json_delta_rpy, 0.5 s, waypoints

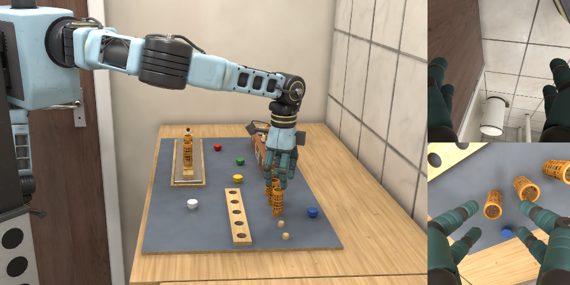R 346 -598 1006, 0 1 -100, 95 31 0, 44, tips 19 -30 131, 19 30 131, -19 30 131, -19 -30 131. L 73 337 586, -11 29 -95, -68 -72 -14, 112, tips 19 66 131, 19 -66 131, -19 -66 131, -19 66 131. Base. Camera -516 -1171 1463, 69 64 -34, 68 -74 0

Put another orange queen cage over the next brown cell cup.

{"right": {"position": {"x": -2.6, "y": -21.1, "z": -4.3}, "rotation": {"roll": -0.6, "pitch": 0.1, "yaw": -3.0}, "thumb": {"thumb_x": -0.8, "thumb_y": -0.8, "thumb_z": 0.0}, "index": {"index_x": 0.0, "index_y": -0.1, "index_z": -0.1}, "middle": {"middle_x": 0.0, "middle_y": 0.4, "middle_z": 0.1}, "ring": {"ring_x": 0.0, "ring_y": 0.3, "ring_z": 0.2}}, "left": {"position": {"x": 0.0, "y": -0.1, "z": 0.0}, "rotation": {"roll": -0.1, "pitch": 0.0, "yaw": 0.0}}}
